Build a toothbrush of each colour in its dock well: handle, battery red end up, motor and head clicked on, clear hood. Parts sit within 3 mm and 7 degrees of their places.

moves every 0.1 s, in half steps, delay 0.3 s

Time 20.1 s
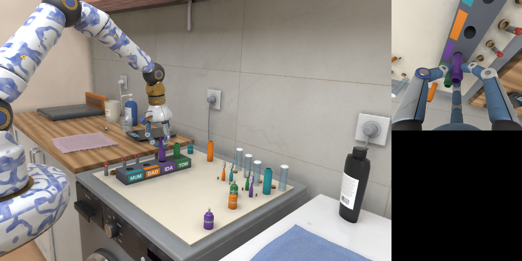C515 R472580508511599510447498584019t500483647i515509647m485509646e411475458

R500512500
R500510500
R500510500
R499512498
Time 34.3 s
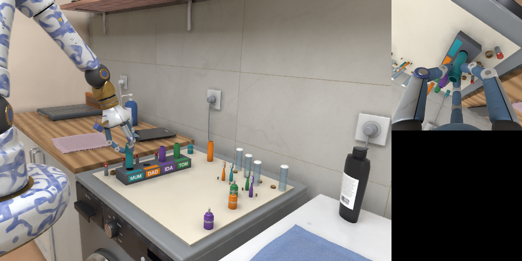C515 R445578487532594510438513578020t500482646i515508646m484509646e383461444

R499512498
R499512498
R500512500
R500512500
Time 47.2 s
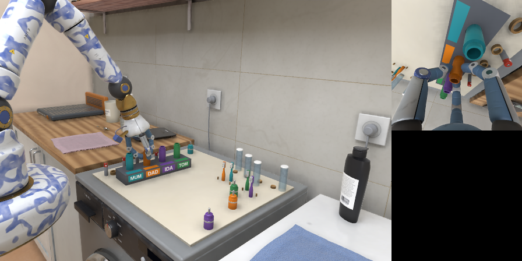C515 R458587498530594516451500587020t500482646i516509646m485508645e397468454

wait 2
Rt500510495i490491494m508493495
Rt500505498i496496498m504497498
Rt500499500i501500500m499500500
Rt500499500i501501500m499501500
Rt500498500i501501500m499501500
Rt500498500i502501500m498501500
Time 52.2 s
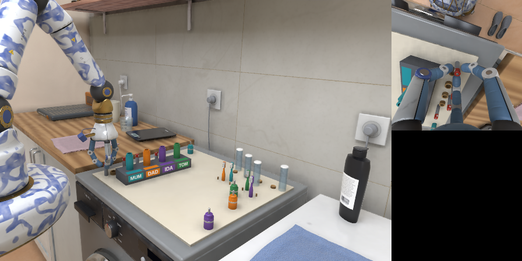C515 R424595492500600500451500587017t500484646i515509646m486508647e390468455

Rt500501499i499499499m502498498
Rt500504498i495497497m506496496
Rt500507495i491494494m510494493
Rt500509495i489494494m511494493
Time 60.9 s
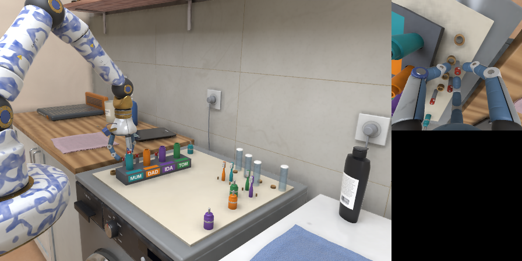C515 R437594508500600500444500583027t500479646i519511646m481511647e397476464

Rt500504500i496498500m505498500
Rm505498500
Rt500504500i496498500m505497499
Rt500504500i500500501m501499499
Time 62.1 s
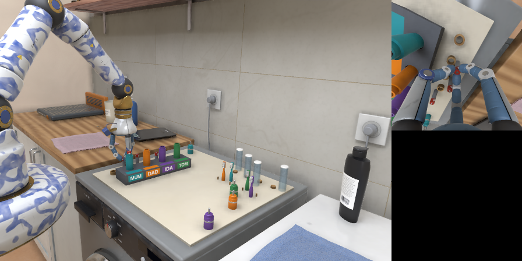C515 R436594508500600500444500583009t500488646i512506647m490505646e397476464

R504462498
R516444493
R533434485498500501500
R552424479496500500500
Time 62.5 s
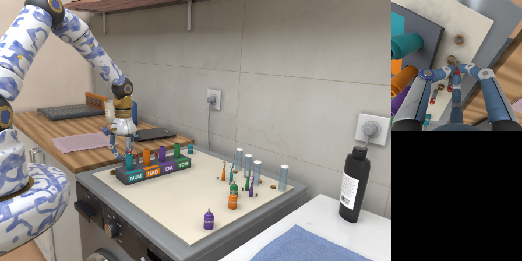C515 R437592508500600500444500583008t500488646i512506647m490505646e396474462

R563418474496500500500e512480473
R568424471496500502500e516486477
R566438472496500502500
R557462476496500500500
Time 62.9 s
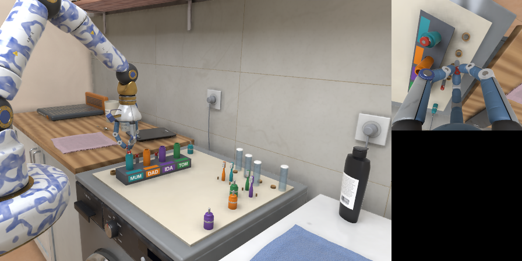C515 R444577504500600499444501583008t500488646i512506647m490505646e398469456

R544488480
R524510489498500501500
R509522496
R502518499
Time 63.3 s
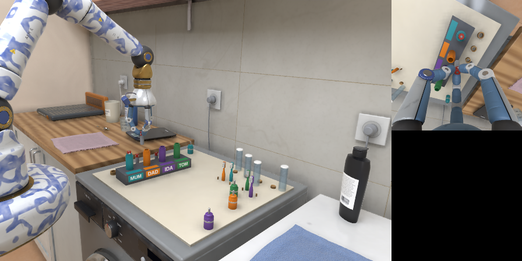C515 R458566498499600496444503583008t500488646i512506647m490505646e402468454

hold
Ri487495493m511496494
hold
hold
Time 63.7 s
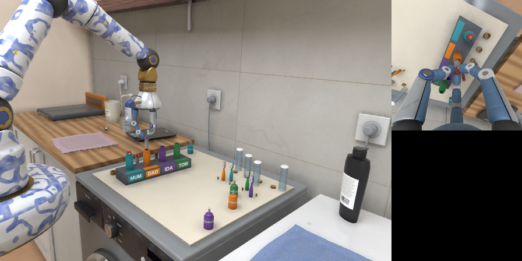C515 R459569497499600496444503583008t500488646i512506647m490505646e404470455

R498502501504500498500
R497506499506500499500
R499508498
R502510499503500501500
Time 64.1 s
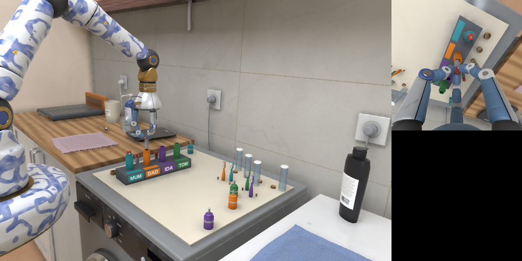C515 R459569497499600496444503583008t500488646i512506646m490505646e404469454

R500512500
R500512500
R500512500
R500512500
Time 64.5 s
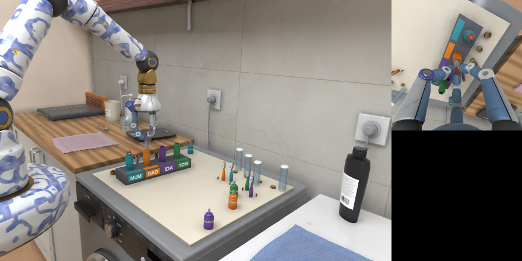C515 R459571498499600499444500583008t500488646i512506646m490505646e404469454

R499510498
R499510498
R500512500
R500512500
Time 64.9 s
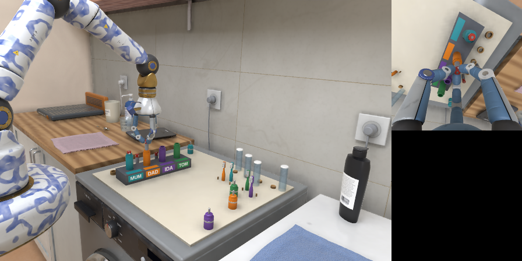C515 R459574498499600499444500583008t500488646i512506646m490505646e405470455

R500510500
R500510500
R500512500m511497495
R500512500
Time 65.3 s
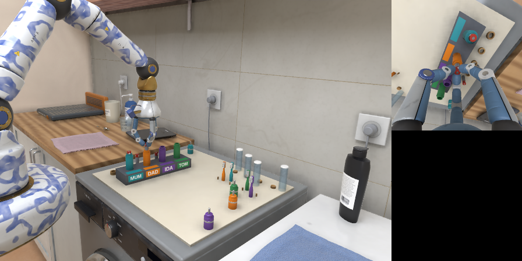C515 R459576497499600499444500583008t500488646i512506646m490505646e405471456

R500512500
R500512500
R500510500
R499510498
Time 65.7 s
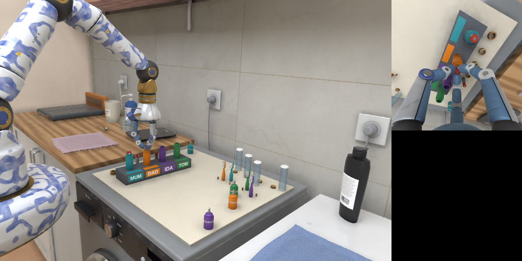C515 R459579498499600499444500583008t500489646i512507646m490506647e406472457

R500500500
R500498500
hold
hold
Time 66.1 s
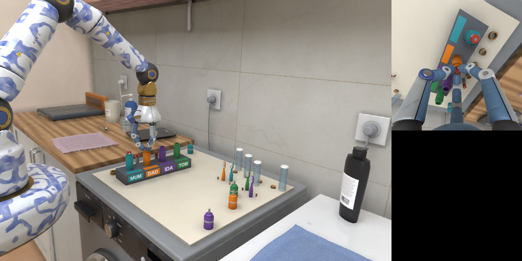C515 R459580498499600500444500583008t500489646i512506646m490506646e406472457

hold
hold
Rt500503498i494498497m506498497
Rt500500501i499500500m501500500
Rt500499500i501500500m499501500
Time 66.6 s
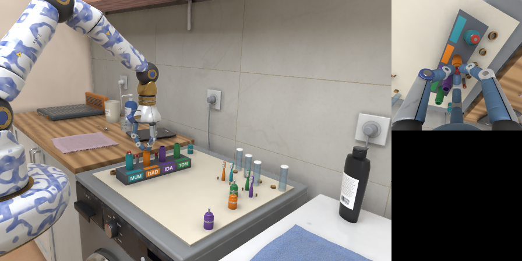C515 R459580498499600499444500583008t500489646i512506646m490506646e406472457

Rt500498500i501501500m499501500
Rt500498499i501501499m498501499
Rt500497500i502501500m498501500
Rt500493500i506504500m493504500
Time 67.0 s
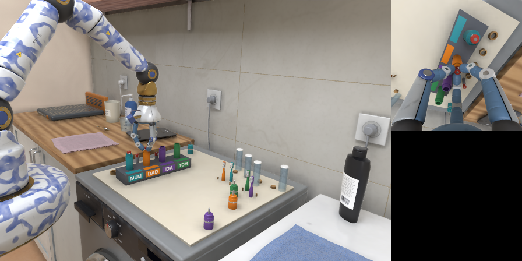C515 R459580498499600499444500583012t500487646i514507647m489507647e406472457

Ri505503500
Rt500495501
Ri501501500
hold
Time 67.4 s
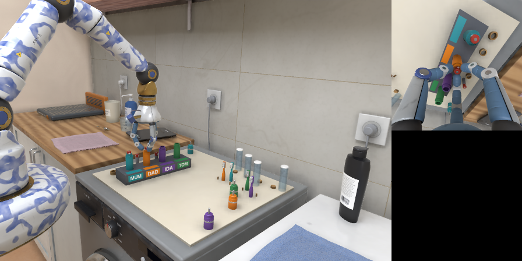C515 R459580498499600499444500583023t500481646i518510646m484510647e406472457

Rt500499500
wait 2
R500486500
R499472503
R491468515
R481474531500502500500
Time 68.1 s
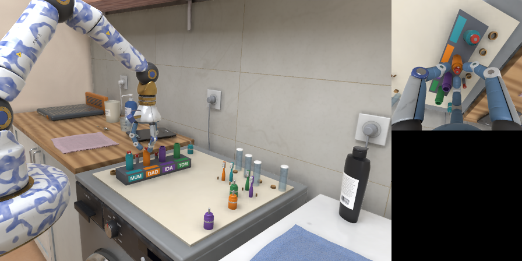C515 R459580498499600499444500583028t500478647i519511646m481511647e406472457

R467488553499504498500
R456504568501504497500
R455526571502504499500
R460544562
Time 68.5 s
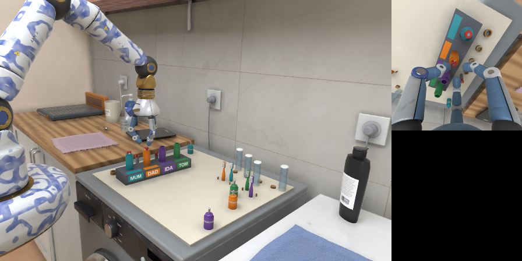C515 R456574502499600499445500583028t500478647i519511646m481511647e403471457

R473554541
R486552522502502499500e494530529
R493542510
R497530503
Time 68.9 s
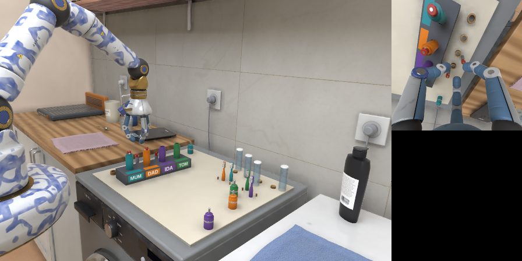C515 R448580516500600500447500585028t500478647i519511646m481511647e401478465

R500514500
hold
hold
R501516497
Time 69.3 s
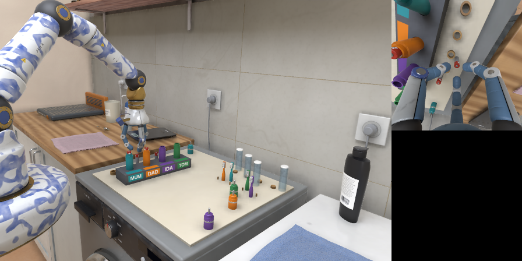C515 R446588518500600500448500585028t500478647i519511646m481511647e401481468

R503530497
R501532497
R500524500
R499514498
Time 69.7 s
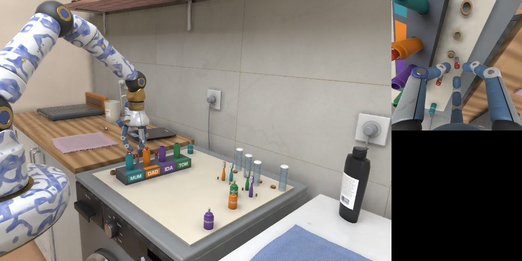C515 R447591518500600500448500585028t500478647i519511646m481511647e401482469

hold
hold
Rt500503500i498499500m503498500
Rt500505500i496498500m505497500
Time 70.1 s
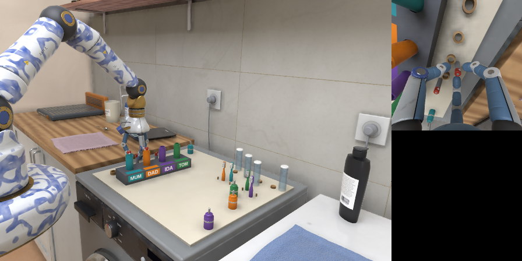C515 R447595517500600500447500585028t500478647i519511646m481511647e402484470

Rt500505500
Rt500505500i496498500m505497500
Rt500505500i496498500m505497500
Rt500505500i496497500m505497500
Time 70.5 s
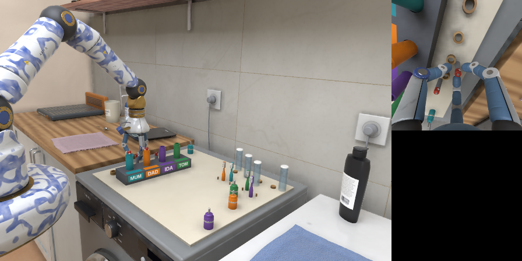C515 R447595517500600500447500585020t500482647i516509646m485509647e402484470

Rt500505500i496497500m505497500
Rt500505500i500499500m501500499
Rt500502499i497499499m504498498
Rt500504497i492496496m508495495
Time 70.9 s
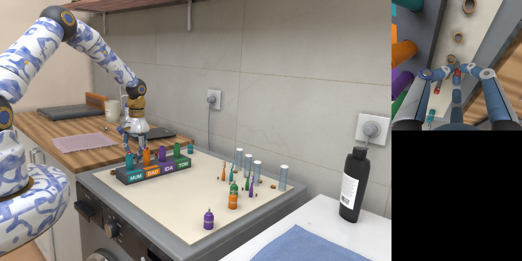C515 R447595517500600500447500585011t500488647i513507647m489506648e402484470

Rt500507495i488493493m512492493
Rt500508496i488493493m513493493
Rt500508496m512494493
hold
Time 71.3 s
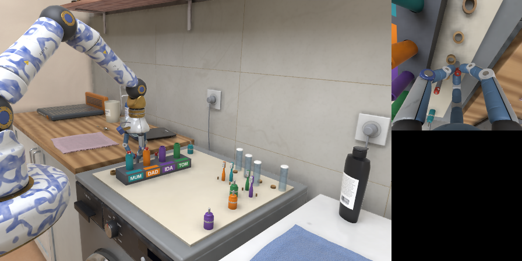C515 R447595517500600500447500585009t500489646i512507647m490505647e402484470

hold
R500484500
R503470501
R512456497
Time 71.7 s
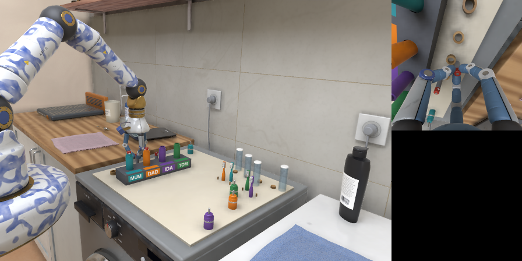C515 R447595517500600500447500585008t500489646i512506646m490505646e402484470

R524448491
R541438484499500503500
R554430480
R564428475
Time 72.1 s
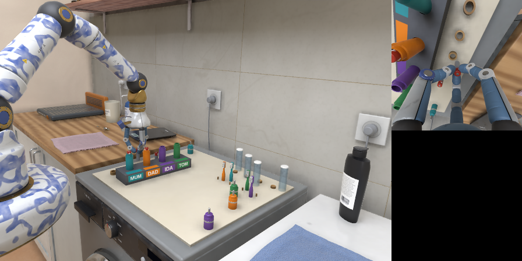C515 R449587517500600500448500585008t500489646i512506646m490505646e402480467

R565432475499500503500e525490482
R564444475
R559460480501500502500
R547482483501500502500
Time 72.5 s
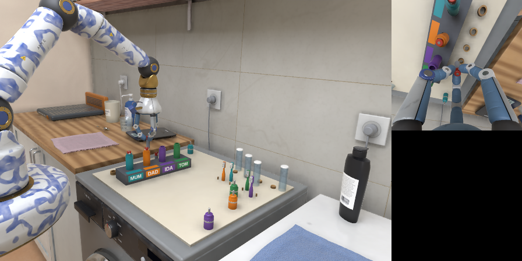C515 R461572512499600500448499585008t500489646i512506646m490505646e407477462

R534502487
R516516493
R505520498i488495494m512495494
R500514500
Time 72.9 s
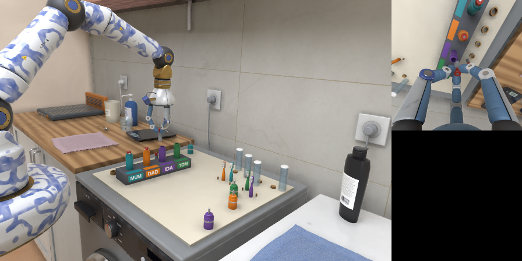C515 R471568508497600500448498585008t500489646i512506646m490505646e413478460

hold
hold
hold
R497502499
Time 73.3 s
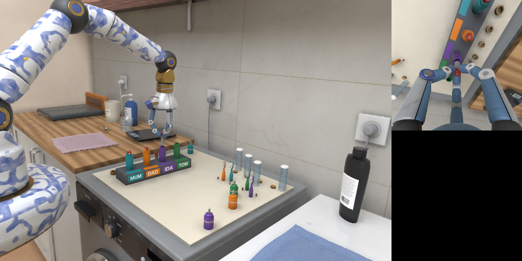C515 R472570508497600500448498585008t500489646i512507646m490505647e414479461

R497506499499500498500
R497510499500500496500
R499512498
R499510498
R500510500
R500512500
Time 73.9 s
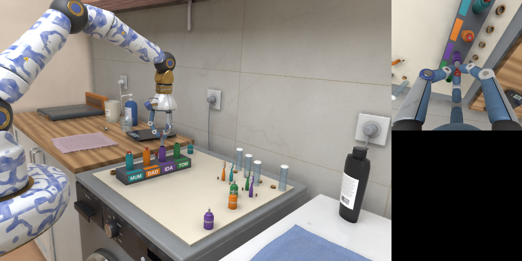C515 R472572507499600500448499585008t500489646i512507646m490505647e413478461

R500512500
R500512500
R500510500
R499510498
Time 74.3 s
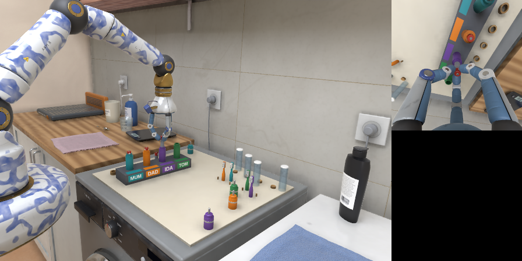C515 R472574507499600500448499585008t500489646i512507646m490505647e414479462

R501512497
R500512500
R500512500
R500510500
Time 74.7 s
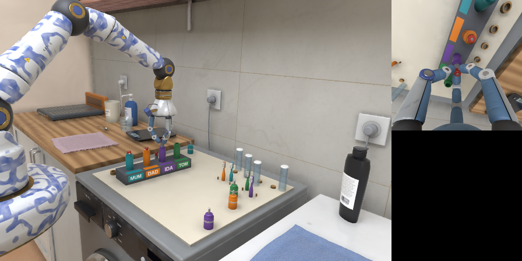C515 R472577507499600500448499585008t500489646i512507646m490505647e414480462

R500510500
R500512500
R500512500
R500498500m512496494
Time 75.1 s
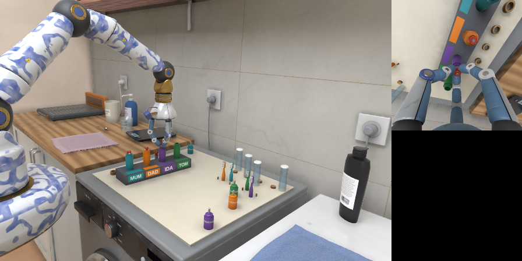C515 R472580507499600500448499585008t500489646i512507646m490505647e415481463

R500498500
hold
hold
hold
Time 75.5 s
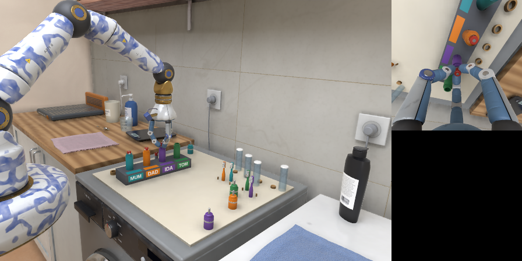C515 R472580508499600500448499585008t500489646i512507646m490505647e415481463

hold
Rt500505498i492496496m508497496
Rt500501499i498499499m502499499
Rt500499500i501500500m499500500
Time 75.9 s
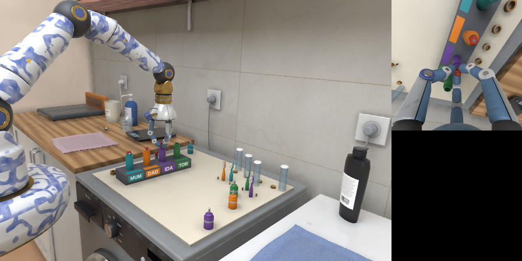C515 R472580507499600500448499585008t500489646i512507646m490506647e415481463

Rt500498500i501501500m499501500
Rt500498500i501501500m499501500
Rt500498500i502501500m498501500
Rt500493500i505503500m493504500
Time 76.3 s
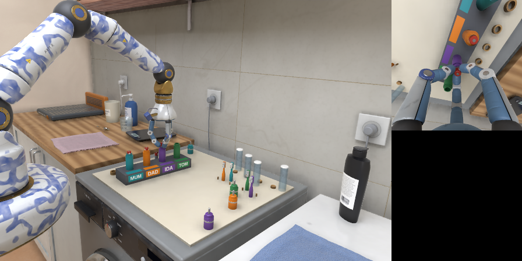C515 R472580508499600500448499585011t500488646i514507647m489506647e415481463

Rt500493500i505503500
Rt500494500
Rm497502500
hold
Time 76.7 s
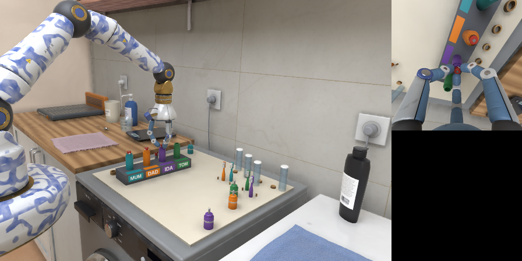C515 R472580508499600500448499585019t500483646i517509647m485508647e415481463

hold
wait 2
R499484498
R500468500500502500500
R495464509500512500500
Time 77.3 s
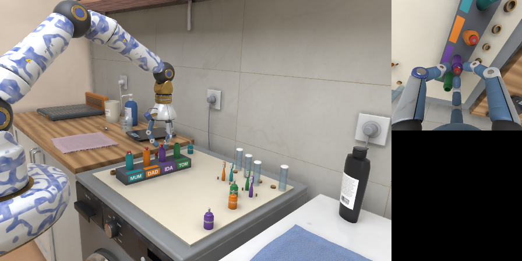C515 R472580508499600500448499585028t500479646i519511647m481511647e415481463

R489470520498526501500
R484486536500548500500
R479502549499564498500
R475526556499572498500
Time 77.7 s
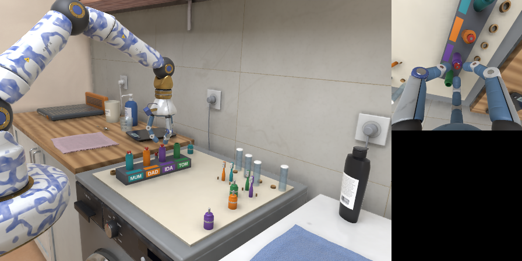C515 R471574509499600500453499588028t500479646i519511647m481511647e413480462

R475544556499572498500
R482558541500556500500e484546538
R489562525500534500500
R494550511502516499500
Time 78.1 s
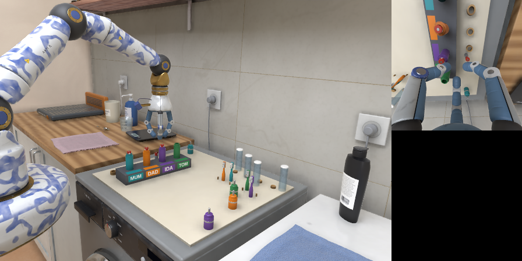C515 R466578520500600500503500600028t500479646i519511647m481511647e409486470

R498534501502506499500
R499516498
hold
hold
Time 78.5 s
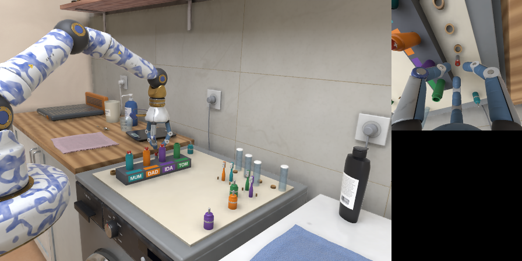C515 R464587524500600500519500598028t500479646i519511647m481511647e409493474

R500500500
R500502500
R497512499
R495522498
R497524499
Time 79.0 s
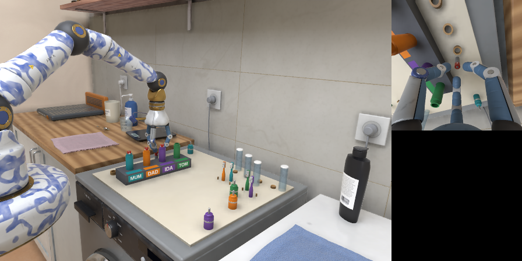C515 R464589524500600500519500598028t500479646i519511647m481511647e409493474

R499520498
hold
hold
R500500500
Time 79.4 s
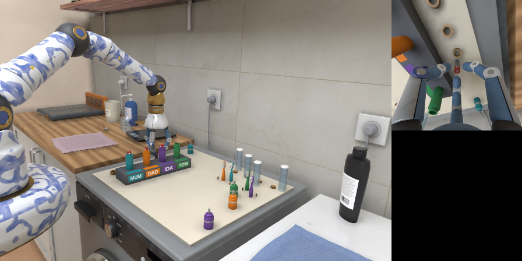C515 R464593524500600500519500598028t500479646i519511647m481511647e409495475

Rt500504501i495497500m505497500
hold
Rt500505500i495497500m505497500
Rt500506499i495497499m505497499
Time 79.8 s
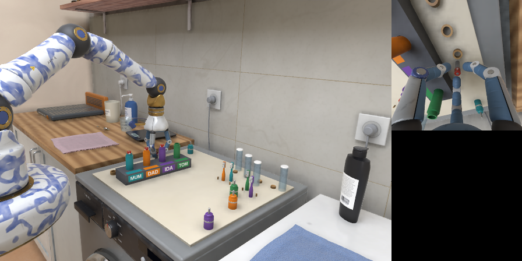C515 R464594523500600500519500598026t500479647i519510647m482511647e409495475

Rt500506500i495497500m505497500
Rt500505500i495498500m505497500
Rt500505500i499500500m501500500
Rt500502499i496498498m504498498
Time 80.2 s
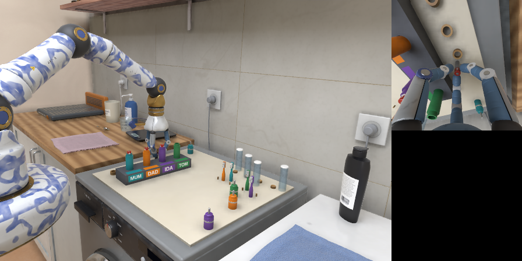C515 R464594523500600500519500598012t500486647i513507647m488507647e409495475

Rt500505497i492495495m508495495
Rt500507496i488493493m512493493
Rt500508495i488493493m512493493
hold
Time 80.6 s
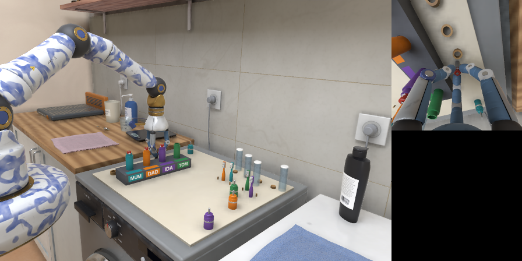C515 R464594523500600500519500598010t500488647i512506647m489506647e409495475

hold
R500484500
R500464500i488494494
R508442498
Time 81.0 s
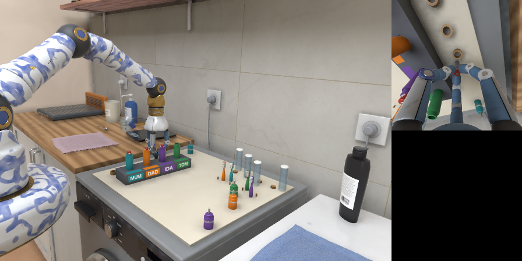C515 R464594523500600500519500598008t500489646i511506646m489506647e409495475

R518428496
R538420491
R552420485e524490485
R565430483
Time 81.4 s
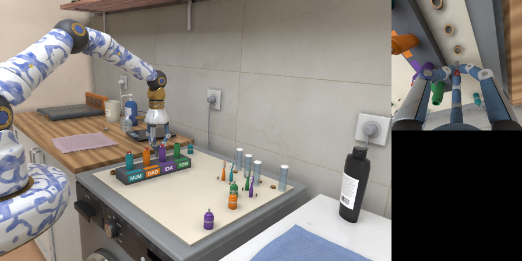C515 R465584523500600501519499598008t500489646i511506646m489506647e409490473

R569446482
R562468482
R551488486
R528506494
